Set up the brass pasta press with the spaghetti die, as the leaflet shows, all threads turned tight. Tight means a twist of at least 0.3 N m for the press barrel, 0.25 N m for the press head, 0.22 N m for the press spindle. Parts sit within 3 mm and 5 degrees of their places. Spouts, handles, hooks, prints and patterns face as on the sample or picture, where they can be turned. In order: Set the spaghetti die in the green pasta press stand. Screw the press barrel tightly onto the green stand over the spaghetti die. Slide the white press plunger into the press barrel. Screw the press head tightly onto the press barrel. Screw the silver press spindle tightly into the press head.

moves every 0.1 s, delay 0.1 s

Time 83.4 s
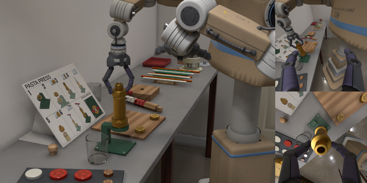C518 R482609584500600500596500527051t500466646i500534646e511519626 L531557504516538591598506481126t500575646i500426647e573540430

R502499502500554500500e500502497
R502499502500554500500e500501498
R502499502499554500500e500502498
R502499501500554500500e500501497
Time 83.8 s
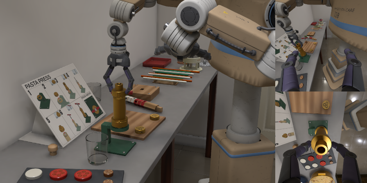C518 R482609584500600500580500440051t500466646i500534647e511519626 L530557504516538591598506481126t500575646i500426647e573540430

R502499501500555500500e501498494
R502499501500555500500
R502499502500555500500e500502497
R501499502500555500500e500499497
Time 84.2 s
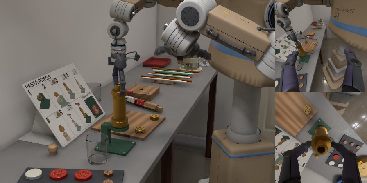C518 R482609584500600500509500400051t500466646i500534647e511519626 L531557504516538591598506481126t500575646i500426647e573540430

R501499501500554500500e500501497
R502499502500553500500e500503497
R502499502500554500500e500502498
R501499501500554500500e500501498
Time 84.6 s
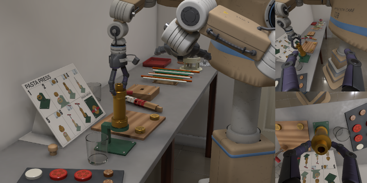C518 R482609584500600500434500425051t500466646i500534647e511519626 L531557504516538591598506481126t500575646i500426647e573540430

R501499501499555500500
R501499501500551500500
R501499502500532500500
hold
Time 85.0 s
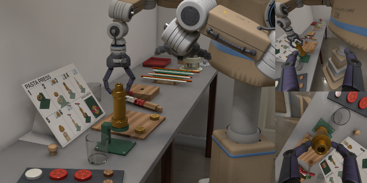C518 R482609584500600500402500481051t500466646i500534647e511522626 L531557505516538591598506481126t500575646i500426647e573540430

hold
R501499502500500500500
Rt500513497i500481496
Rt500504499i500494499
Rt500499500i500501500
R502499501500497500500t500497500i500503500
R502499502500490500500t500496500i500505500e501495495
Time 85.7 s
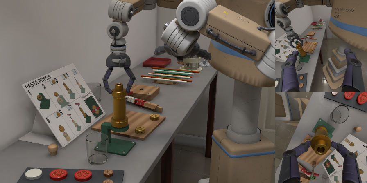C518 R482609584500600500401500484054t500464646i500535647e511522626 L531557504516538591598506481126t500575646i500426647e573540430

R502499502500473500500t500495500i500506500
R502499501500455500500i500504500
R502498501500446500500t500498500
R502499501499446500500
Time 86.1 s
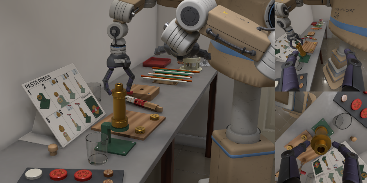C518 R482609584500600500415500447064t500459646i500540647e511519625 L531557504516538591598506481126t500575646i500426647e573540430

R501499502499446500500e502489495
R501499502500447500500
R502498502500446500500
R502498502500445500500
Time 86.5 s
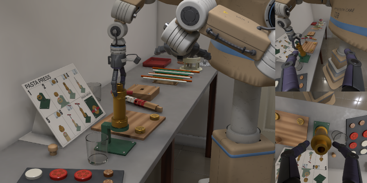C518 R482609584500600500481500402064t500459646i500540647e512515624 L531557504516538591598506481126t500575646i500426647e573540430

R501499502500445501500e501498496
R501499501500446500500e500502498
R502499502500446500500
R502499502500445500500e500501497
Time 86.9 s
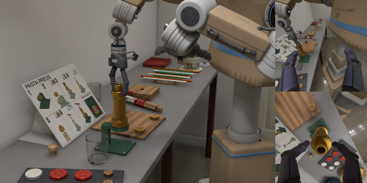C518 R482609584500600500567500426064t500459646i500540647e512512623 L531557504516538591598506481126t500575646i500426647e573540430

R501498501500445500500e499505498
R501499501500445500500
R501499502500445500500e500502498
R502499502500446500500
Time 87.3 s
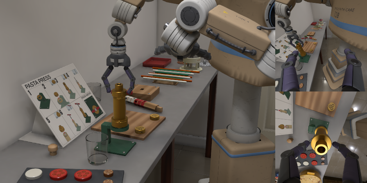C518 R482609584500600500600500500064t500459646i500540647e512513623 L531557504516538591598506481126t500575646i500426647e573540430

R502499502500445500500e500502498
R501498501500444500500e500503499
R501499502500446500500
R502499502499446500500e500501498
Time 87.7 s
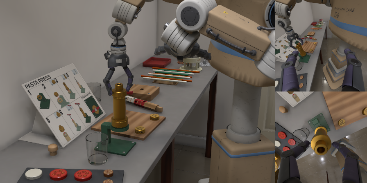C518 R482609584500600500574500567064t500459646i500540647e512513623 L531557504516538591598506481126t500575646i500426647e573540430

R502498501499446500500e499503500
R501499502500446501500e500501498
R501499502500446501500e500501497
R502499502500445500500e499505498
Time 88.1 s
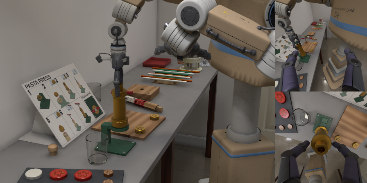C518 R482609584500600500491500600064t500459646i500540647e512512623 L531557504516538591598506481126t500575646i500426647e573540430

R502499502500446500500
R501499501500450500500
R501498501500469500500
R502498502500489500500
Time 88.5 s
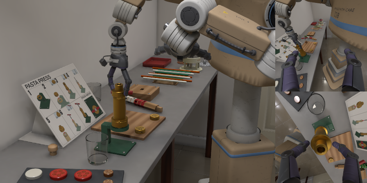C518 R482609584500600500425500566064t500459646i500540647e513511622 L531557504516538591598506481126t500575646i500426647e573540430

hold
R501499502
Rt500505500i500495500
hold
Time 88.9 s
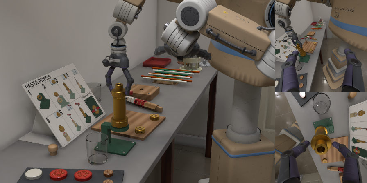C518 R482609584500600500423500563064t500459646i500540647e513510622 L531557504516538591598506481126t500575646i500426647e573540430

Rt500505500i500495500
Rt500505500i500495500
R502499501500503500500t500505500i500495500
R501499502500509500500t500502500i500496500
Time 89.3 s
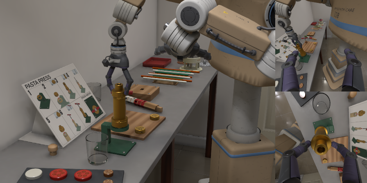C518 R482609584500600500423500564054t500464646i500535647e513511622 L531557504516538591598506481126t500575646i500426647e573540430

R501499502499517500500t500508498i500487497
R501499502499532500500t500514497i500479495
R501499502500546500500t500516496i500476494
R501499501500553500500t500517496i500476494
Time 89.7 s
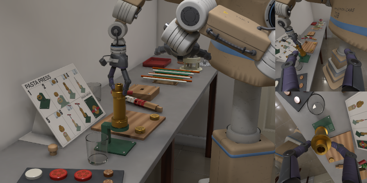C518 R482609584500600500452500588051t500466646i500534646e512513624 L531557504516538591598506481126t500575646i500426647e573540430

R502499501500553500500
R502499501500553500500i500476494
R501499501500554500500
R501499502500554500500
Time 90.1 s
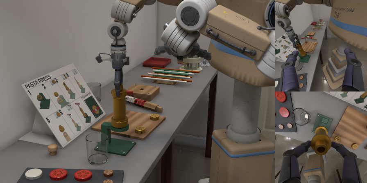C518 R482609584500600500531500595051t500466646i500533646e511518625 L531557504516538591598506481126t500575646i500426647e573540430

R501499502500553500500e500504497
R502499502500554500500
R502499502500554500500e500502497
R501499502500554500500e500500497
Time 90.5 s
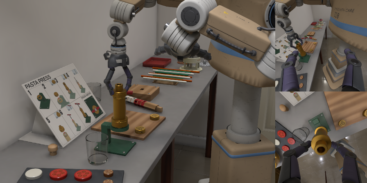C518 R482609584500600500590500544051t500466646i500533646e511520626 L531557504516538591598506481126t500575646i500426647e573540430

R501499502500554500500e500502496
R502499502500554500500e500502497
R502499502500553500500e500501498
R501499502500553500500e500501497
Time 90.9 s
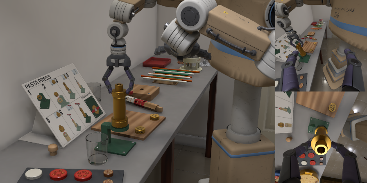C518 R482609584500600500594500465051t500466646i500533646e511520626 L531557504516538591598506481126t500575646i500426647e573540430

R501499502500554500500e500501497
R502499502500553500500e500501497
R502499501500554500500e500501497
R501500501500553500500e500500497
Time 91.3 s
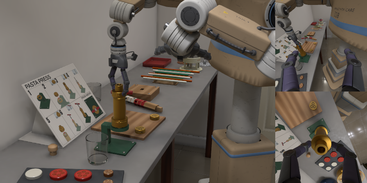C518 R482610584500600500539500408051t500466646i500533646e511520626 L531557504516538591598506481126t500575646i500426647e573540430

R501499502500554500500e500501498
R502499502500553500500e500501498
R502500501500553500500e500501498
R501500501500555500500e500501497
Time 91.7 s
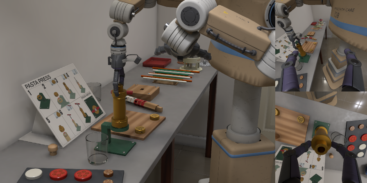C518 R482610584500600500460500408051t500466646i500533646e511520626 L531557504516538591598506481126t500575646i500426647e573540430

R501499502500553500500e500502497
R502500502500553500500e500501498
R501500502500551500500
R501499502500531500500
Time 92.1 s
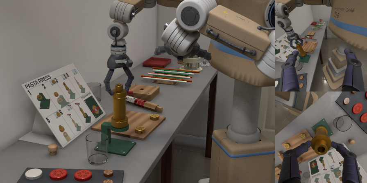C518 R482610584500600500410500457051t500466646i500533646e511520626 L531557504516538591598506481126t500575646i500426647e573540430

R502499502500510500500
hold
hold
Rt500508499i500488498
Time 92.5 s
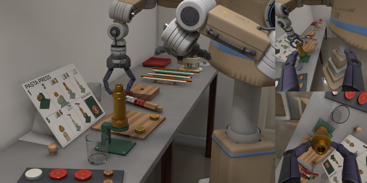C518 R482610584500600500401500483051t500466646i500533646e511521626 L531557504516538591598506481126t500575646i500426647e573540430

Rt500501500i500499500
R501499502500497500500t500498500i500502500
R501500502500490500500t500496500i500504500
R501500501500472500500t500494500i500506500
R502499501499455500500t500495500
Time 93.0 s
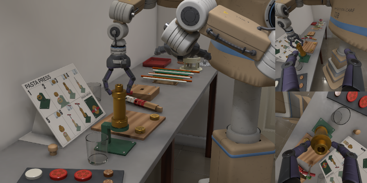C518 R482610584500600500407500464059t500462646i500537647e511520625 L531557504516538591598506481126t500575646i500426647e573540430

R502498501499447500500t500497500i500503500
R502498502500445500500e502489494
R501499502500446500500
R501499502500446500500
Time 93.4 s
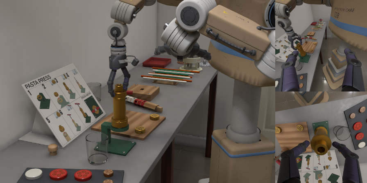C518 R482610584500600500463500407064t500459646i500540647e511516624 L531557504516538591598506481126t500575646i500426647e573540430

R501498501500446501500
R502498501500444500500
R502499502500445500500e501498496
R502499502500445500500e500502499
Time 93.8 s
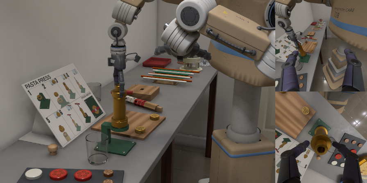C518 R482610584500600500543500410064t500459646i500540647e512513623 L531557504516538591598506481126t500575646i500426647e573540430

R501499502500445500500
R501499502500446500500e500502497
R501498501500445500500e499505500
R501499502500446500500
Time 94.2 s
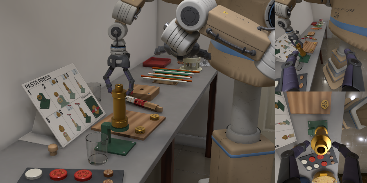C518 R482610584500600500596500471064t500459646i500540647e512513623 L531557504516538591598506481126t500575646i500426647e573540430

R502499502500446500500e500501497
R502499501500446501500e500502499
R502499502500446501500e500501498
R501499502500446500500e500501497
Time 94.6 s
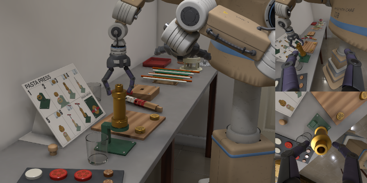C518 R482610584500600500586500552064t500459646i500540647e512513623 L531557504516538591598506481126t500575646i500426647e573540430

R501498501500446500500e500502498
R502499501500445500500e500503498
R501499502500445500500
R501498502500446500500e500501497
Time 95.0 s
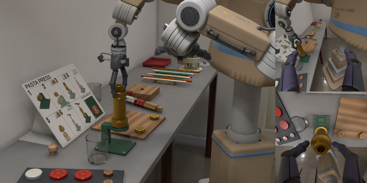C518 R482610584500600500521500598064t500459646i500540647e512513623 L531557504516538591598506481126t500575646i500426647e573540430

R502498502500445500500e499504499
R502499502500445500500
R501499502500446500500e500502496
R501499501500449500500
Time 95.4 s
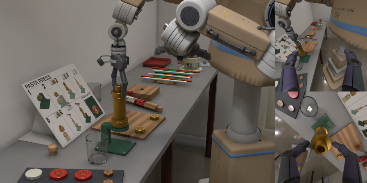C518 R482610584500600500441500581064t500459646i500540647e512513623 L531557504516538591598506481126t500575646i500426647e573540430

R501499502499469500500
R501498502499489500500
R502499502500498500500
hold
